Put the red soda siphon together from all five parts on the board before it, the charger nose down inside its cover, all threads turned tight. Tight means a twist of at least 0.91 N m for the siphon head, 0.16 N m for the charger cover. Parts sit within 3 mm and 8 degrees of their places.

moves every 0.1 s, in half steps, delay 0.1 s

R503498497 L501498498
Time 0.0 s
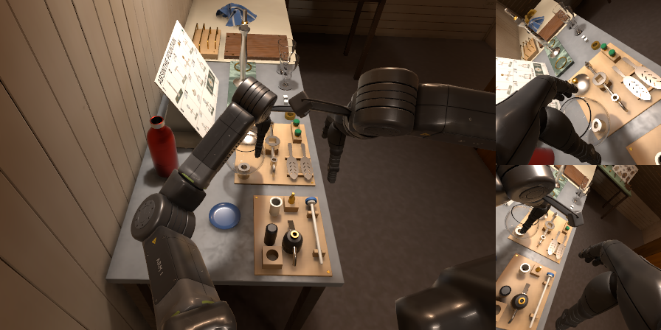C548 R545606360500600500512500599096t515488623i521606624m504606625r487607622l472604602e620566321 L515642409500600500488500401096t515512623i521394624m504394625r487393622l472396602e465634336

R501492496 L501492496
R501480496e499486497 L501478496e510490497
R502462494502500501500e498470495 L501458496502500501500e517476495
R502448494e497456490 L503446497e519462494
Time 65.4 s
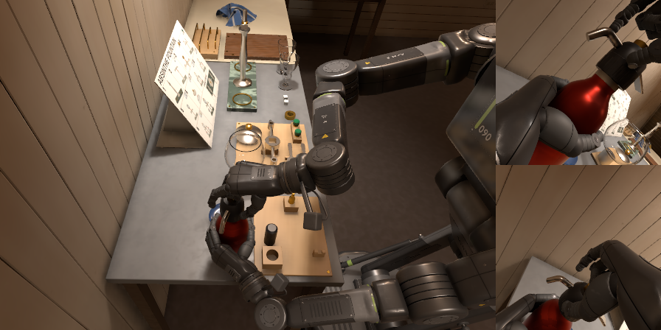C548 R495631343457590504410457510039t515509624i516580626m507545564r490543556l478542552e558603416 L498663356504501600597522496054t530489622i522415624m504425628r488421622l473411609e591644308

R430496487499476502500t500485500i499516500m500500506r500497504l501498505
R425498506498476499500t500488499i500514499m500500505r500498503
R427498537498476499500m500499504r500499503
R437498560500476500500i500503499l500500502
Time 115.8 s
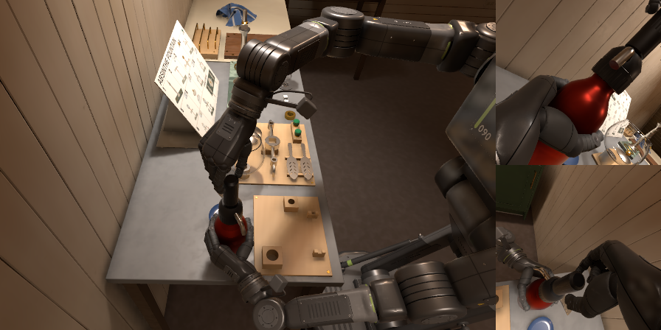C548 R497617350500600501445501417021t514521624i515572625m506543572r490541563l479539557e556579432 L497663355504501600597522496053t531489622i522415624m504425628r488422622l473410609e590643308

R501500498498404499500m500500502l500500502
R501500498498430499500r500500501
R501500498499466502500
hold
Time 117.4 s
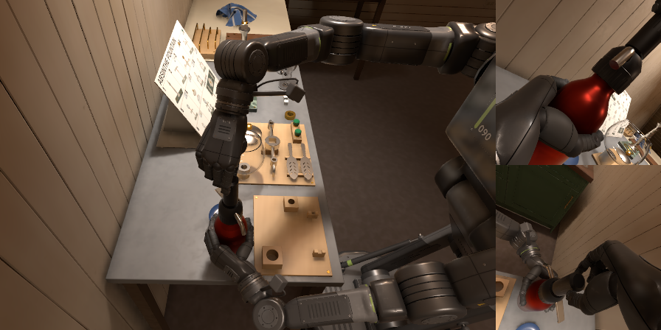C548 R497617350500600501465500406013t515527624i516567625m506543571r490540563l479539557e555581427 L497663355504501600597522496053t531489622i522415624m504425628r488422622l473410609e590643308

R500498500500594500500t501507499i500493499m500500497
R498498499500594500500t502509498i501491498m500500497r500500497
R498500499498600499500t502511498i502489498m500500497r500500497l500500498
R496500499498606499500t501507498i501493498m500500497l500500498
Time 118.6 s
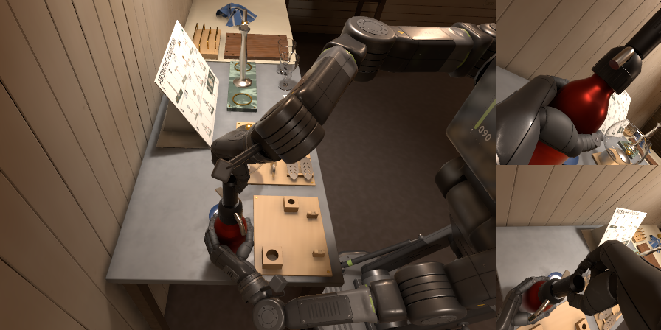C548 R497617350500600501436499577015t513526624i516565625m506545563r490542557l478541551e558571397 L497663355504501600597522496053t531488622i522415624m504425628r488422622l473410609e590643308

R497500503500548500500t506518495r500501499
R497500501501542498500
R499500502499526497500
hold
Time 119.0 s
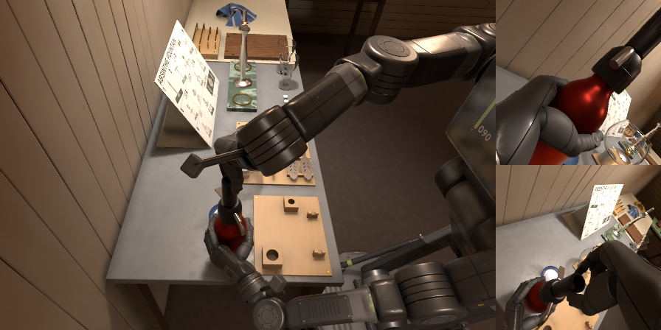C548 R497617350500600501461499592015t513526624i515566625m506545563r490543556l478542551e564573382 L497663355504501600597522496053t531488622i522415624m504425628r488422622l473410609e590643308

hold
hold
R499500502500500500500
hold
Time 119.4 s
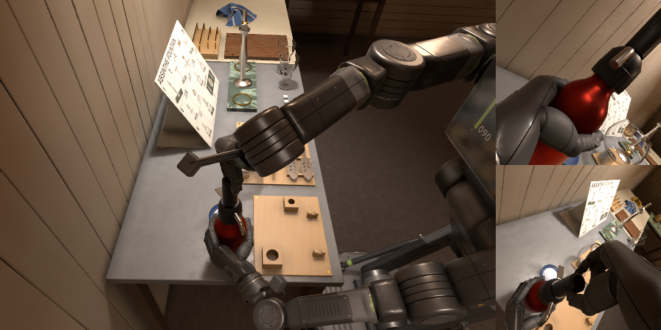C548 R497617350500600500463500593015t513526624i515566625m506545563r490543556l478542551e565573379 L497663355504501600597522496053t531488622i522415624m504425628r488422622l473410609e590643308

Rt506519495
hold
hold
R495500502498492499500t503509498i501493498
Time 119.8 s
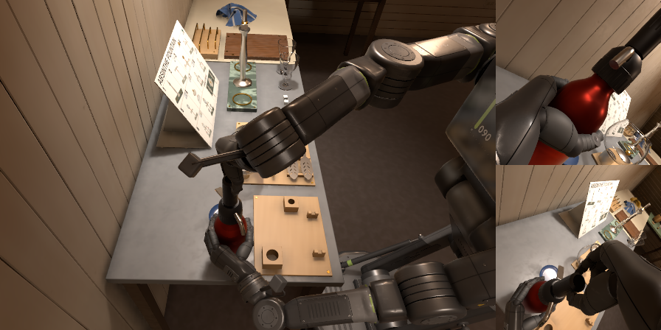C548 R497617350499600501463499593014t514526624i515566625m506545563r490543556l478542551e565573379 L497663355504501600597522496053t531488622i522415624m504425628r488422622l473410609e590643308

R495500502498482499500t499500500i500499500
R496500505499464497500t500499500i500501500
R496500505499446497500t500499500i500501500
R499500504499434497500t501499500i500503500
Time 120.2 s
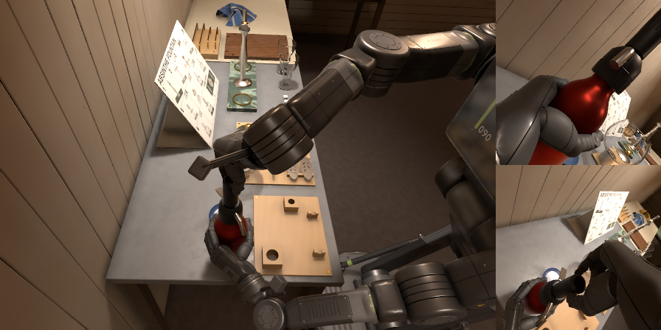C548 R497617350499600501448499586018t513523625i515567625m506545563r490543556l478542551e562573387 L497663355504501600597522496053t531488622i522415624m504425628r488422622l473410609e590643308

R500502504499424497500t500499500i500503500
R501502503499404497500t499499499e478492616
R499502502500384496500
R499500502500374496500
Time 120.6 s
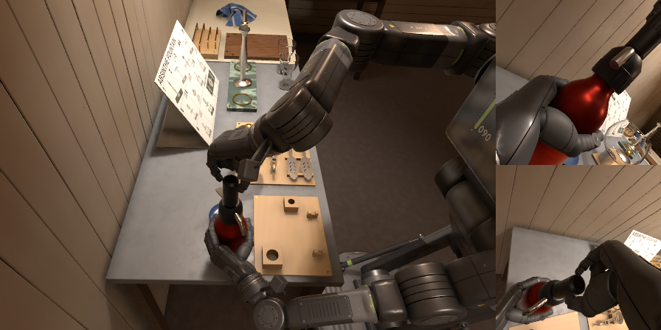C548 R496617350499600501410499543022t514521624i515570625m506545563r490543556l478542551e556572407 L497663355504501600597522496053t531488622i522415624m504425628r488422622l473410609e590643308

R500500500499374497500e500516609
R503500499498380499500i500501500m500499502r500499502l500499501
R501500498498388499500t501500500m500499506r500499504l500499504e508516565
R500500500498394499500i500501500r500497504l500499503
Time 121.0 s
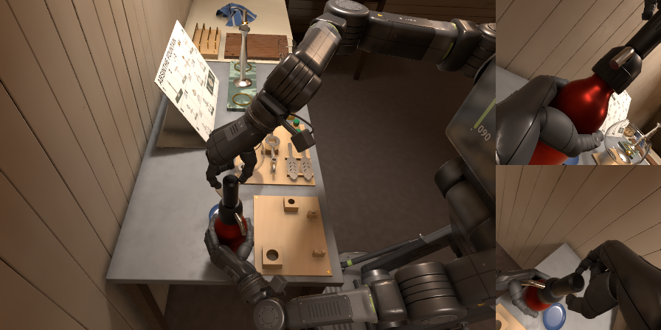C548 R497617350500600501407500463021t513521624i515570625m506544564r490542557l478541551e555574428 L497663355504501600597522496053t531488622i522415624m504425628r488422622l473410609e590643308

R498498499498400499500i500501500m500500506r500499505l501499505
R498500499499404497500m500500506l500500503
R499498497499404497500t501501500m500500502r500500503l500500503
R499500497498404499500m500500502r500500502l500500502
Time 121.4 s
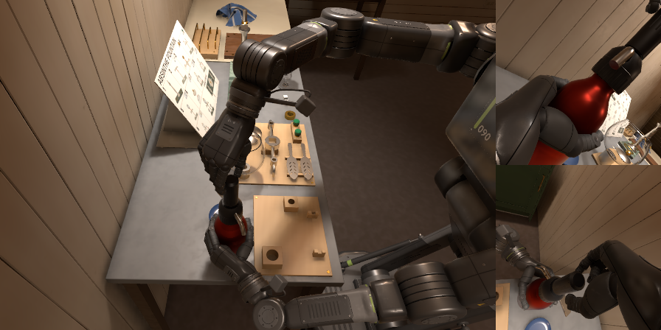C548 R497617350500600502451501413022t514521624i515572625m506544572r490541562l478540557e556579431 L497663355504501600597522496053t531488622i522415624m504425628r488422622l473410609e590643308

R501500498497420501500m500500502r500500502
R501500498497454501500r500500502
Rr500500502l501500501
hold
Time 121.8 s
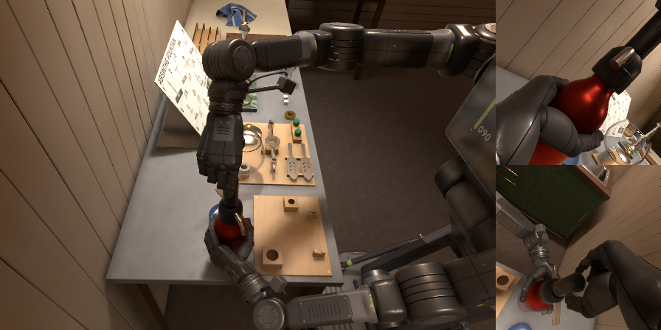C548 R497617350500600500493500400021t515522624i515572625m506544574r490540565l478540558e555582421 L497663355504501600597522496053t531488622i522415624m504425628r488422622l473410609e590643308

Rl500499501
Rl500499501
hold
hold
R499500504
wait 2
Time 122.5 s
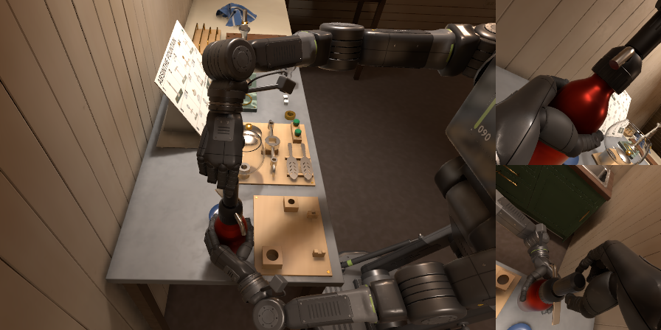C548 R497617350499600500493500400021t515522624i515572625m506544574r490540566l479539560e555582421 L497663355504501600597522496053t531488622i522415624m504425628r488422622l473410609e590643308

R498498499
hold
Ri500499500
R501500498501502498500t500504500i500496500
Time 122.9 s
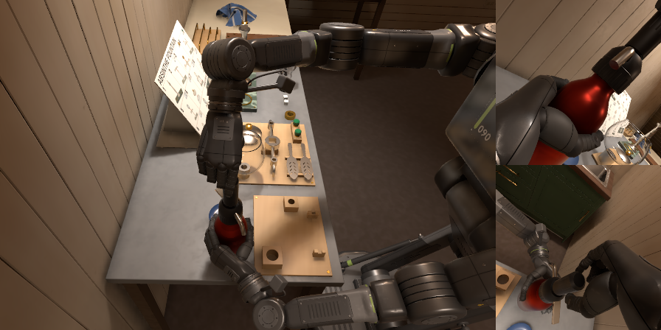C548 R497617350500600500493500400021t515522624i515572625m506544574r490540566l479539560e555582421 L497663355504501600597522496053t531488622i522415624m504425628r488422622l473410609e590643308

R500500496501504498500
R500500496501506498500i500496500
R499500497500510500500t500503500i500496500
R500500500500516500500t500498500i500495500
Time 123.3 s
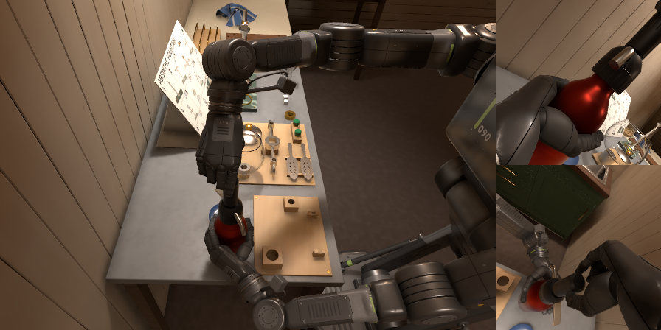C548 R497617350501600500490500400017t515524624i515569625m506544574r490540566l479539560e555582421 L497663355504501600597522496053t531488622i522415624m504425628r488422622l473410609e590643308

R500502500500524500500t501502500i500498500e499494525
R498502499500546500500t501509499i501492498m500500499r500500498l500500498
R497500501500572500500t502516497i502487496m500500497r500500497l501500497
R499500502500590500500t502516496i502486496
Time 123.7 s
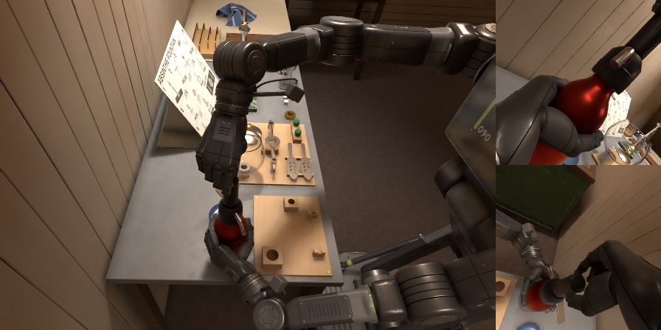C548 R497617350500600501467501406015t514525624i515566625m506544573r490540565l478539559e555581426 L497663355504501600597522496053t531488622i522415624m504425628r488422622l473410609e590643308

R499500502500594500500t502510498i501492498m500500497r500500497l501501497
R498500499500594500500m500500497r500500497
R498500499500600500500t502507498i500493498m500500497l501500498
R498500499500608500500t502505499i500494499m500500497r500500497l500500498
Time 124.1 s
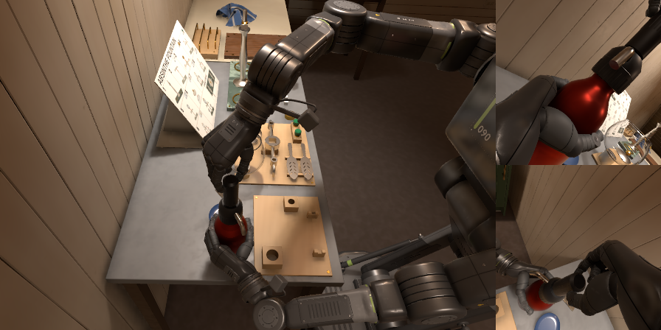C548 R497617350501600501418501443014t514526624i516567625m507544569r490540561l479540555e556575432 L497663355504501600597522496053t531488622i522415624m504425628r488422622l473410609e590643308

R498500499500616500500t502506498i500493498m500500497l500500498
R498500499500622500500m500500497r500501497l500500498
R497498501502624501500t502509498i501492498m500500497l500501498
R497498501502626501500t502511498i501491498e513492368
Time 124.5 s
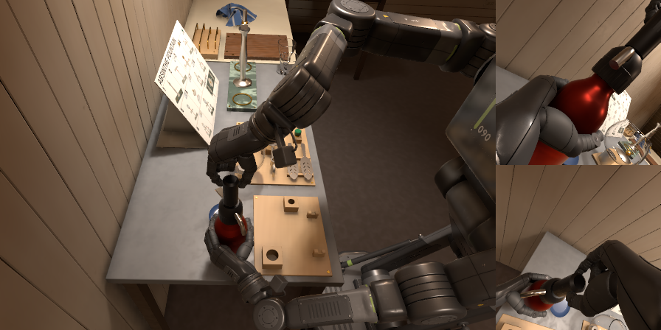C548 R497617350501600500402501519015t514525624i515566625m507544565r491541558l479540553e555571420 L497663355504501600597522496053t531488622i522415624m504425628r488422622l473410609e590643308

R499498502502618501500t503513497i502490497m500501498r499501499
R500498500500590500500t503516497i502489497l500501499
R499500502500566500500t504517496i502487496r499501499
R499500502500554500500r500501499
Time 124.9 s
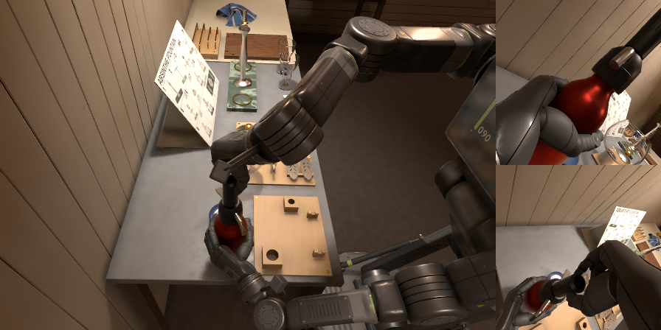C548 R497617350500600500438500578015t514525624i516565625m507545563r490542557l478541551e558571396 L497663355504501600597522496053t531488622i522415624m504425628r488422622l473410609e590644308

R499498502500550500500
R501498503500538500500r500501499
R501500503500520500500t504512497i501491498
Rt503506499i500496499
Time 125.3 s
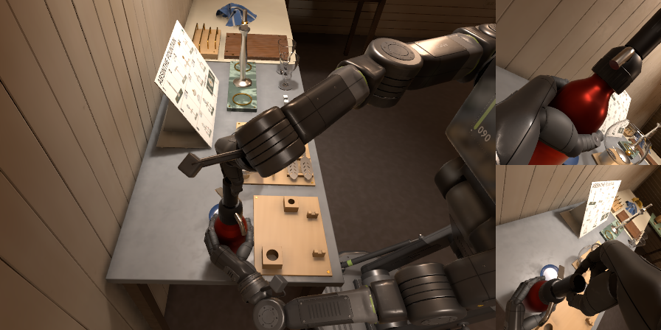C548 R497617350500600500464500593015t514526624i515565625m507545563r490543556l478542551e565573380 L497663355504501600597522496053t531488622i522415624m504425628r488422622l473410609e590644308

hold
hold
Rr500500501
Rt502506499i501496499
R497500503498494499500t500502500i500498500r500501500
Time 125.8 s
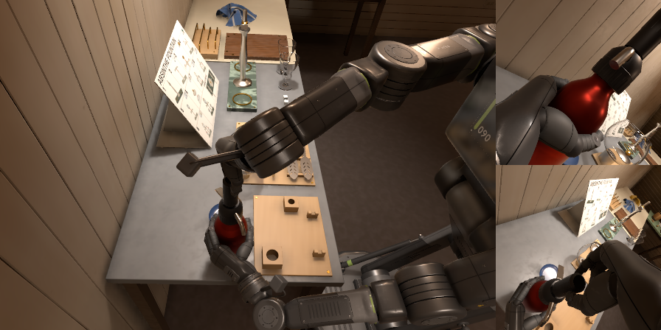C548 R497617350500600500465500594016t515525624i515566625m507545563r490543556l478542551e566574378 L497663355504501600597522496053t531488622i522415624m504425628r488422622l473410609e590644308

R499500504498486499500t500499500i500501500r500500499
R497500503500466500500t500499500
R497500503500448500500t500498500i500502500
R499500504500436500500t500498500i500502500
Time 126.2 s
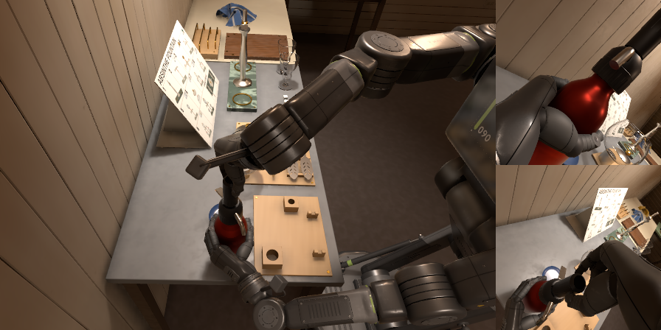C548 R497617350500600500450500587018t515523624i515568625m507545563r490543556l478542551e562573386 L497663355504501600597522496053t531488622i522415624m504425628r488422622l473410609e590644308

R499500504499430497500t500498500i500502500
R497500501499410497500
R498500499498388499500i500501500
R500500500498376499500
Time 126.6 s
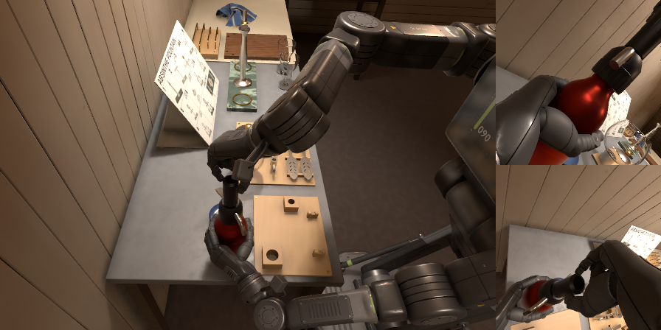C548 R496617350501600501412500548021t515521624i515570625m507545563r490543556l478542551e556572405 L497663355504501600597522496053t531488622i522415624m504425628r488422622l473410609e590644308

R500500500498372499500t500501500i500501500m500499502r500499502l500499501
R500500500498380499500i500501500m500499506r500499504l500499503
R498500499498388499500i500501500m500498507l500499503e505514566
R499500497498394499500i500501500m500499507r500499506l501499505
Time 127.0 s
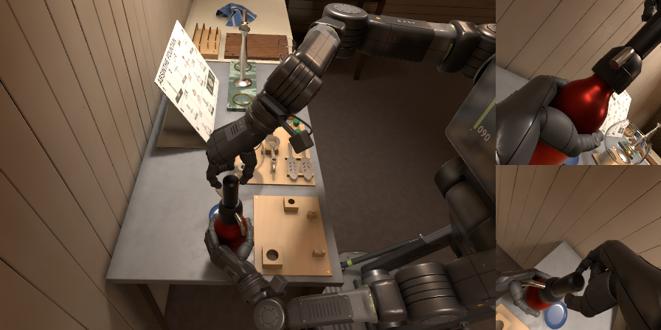C548 R497617351501600501406501466021t515522624i515571625m507544567r490542558l478541553e555576427 L497663355504501600597522496053t531488622i522415624m504425628r488422622l473410609e590644308

R497498497497400501500m500500505
R498502499498404499500r500500504l500500503
R498500499498406499500r500500502l500500502
R499500497498406499500m500501502r500500502l500500502
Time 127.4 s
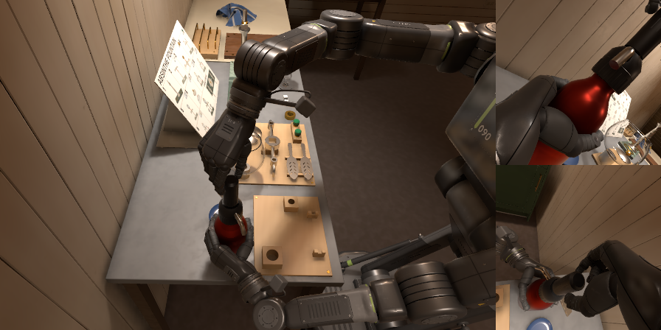C548 R497617350501600501448501414021t515522624i515572625m507543573r490541564l478540557e556580431 L497663355504501600597522496053t531488622i522415624m504425628r488422622l473410609e590643308

R499500497497414501500
R501502498497446501500
R500500500500478500500r500499501
R499500502l501499501
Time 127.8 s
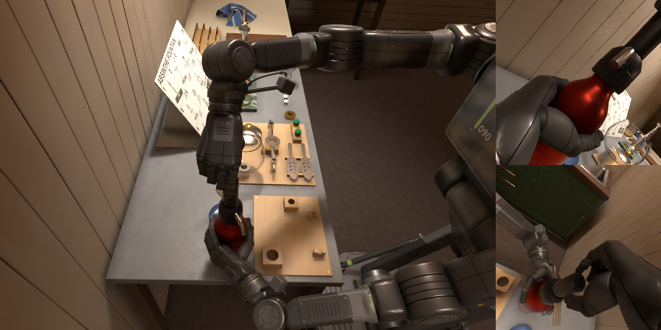C548 R497617350501600499493499400021t515522624i515572625m507544574r490541565l478540559e555583421 L497663355504501600597522496053t531488622i522415624m504425628r488422622l473410609e590643308

hold
Rt500501500i500499500
Rt500505500i500495500
R498500499502504501500
R498500499501506503500t500505500i500495500
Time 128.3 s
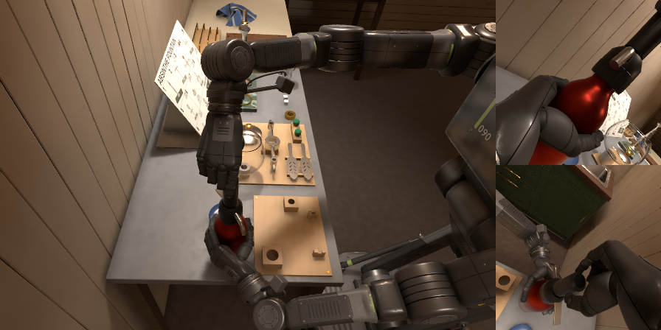C548 R497617350501600500494500400019t515523624i515571625m507544574r490540566l479539560e555583420 L497663355504501600597522496053t531488622i522415624m504425628r488422622l473410609e590643308

R498500499501510503500t500501500i500499500
R500500500500514500500t500507498i501493498m500500499r500501499l500500499
R498500499500520500500t501514496i502487496m500500497r500500497l500500497e501494522
R497500501500542500500t501518495i502484495
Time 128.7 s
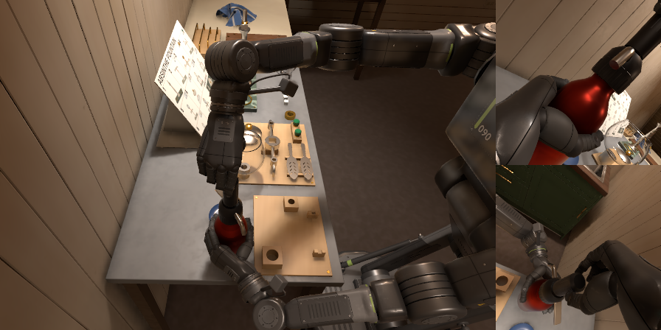C548 R497617350500600501487501401016t515526625i515568625m507544574r490540566l479539560e555583422 L497663355504501600597522496053t531488622i522415624m504425628r488422622l473410609e590643308

R497500501500570500500m500500497r500500497l501500497
R499500502498588499500t502517495i502485496m500500497r500500497l501501497
R497500501498594499500m500500497r500500497
R497500501500594500500m500500497r500500497l500500498
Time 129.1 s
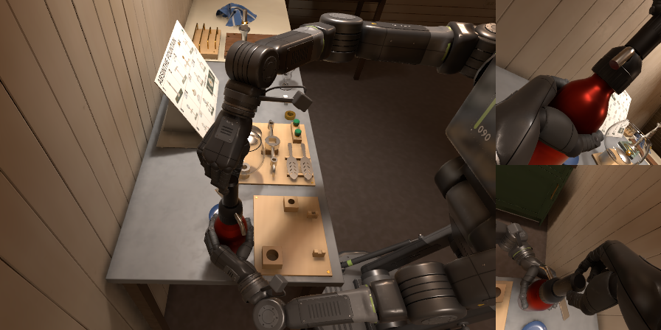C548 R497618350500600501448501414013t514527624i515567625m507544570r490540562l479539556e556580431 L497663355504501600597522496053t531488622i522415624m504425628r488422622l473410609e590643308

R498500499500598500500m500500497r500500497l500500498
R498500499500606500500
R496500500500614500500m500500497r500501498l500501498
R496500500500622500500
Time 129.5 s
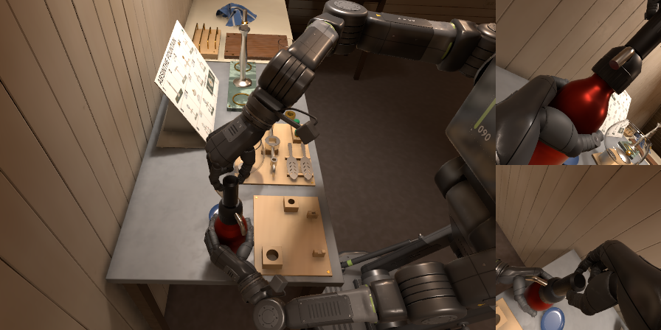C548 R497618350500600501407500465013t515527624i516567625m507544567r491540559l479540553e556574429 L497663355504501600597522496053t531488622i522415624m504425628r488422622l473410609e590643308

R496500500500624500500t503516496m500500497r499501498
R497500503502626501500e511490374
R497500503502620501500m500501498r499501499l500501499
R499498502502598501500
